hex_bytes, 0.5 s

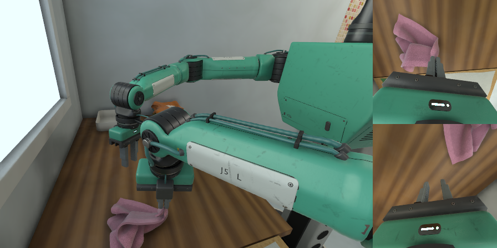R -155 353 473, -1 100 -6, -42 -6 -91, 31. L -26 344 306, -3 99 16, 100 1 8, 2. Base. Camera 1227, 3 41 91, 100 -8 0

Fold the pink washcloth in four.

8D19C29148237F1785B877C48BA80C8838574C4FFF800800800
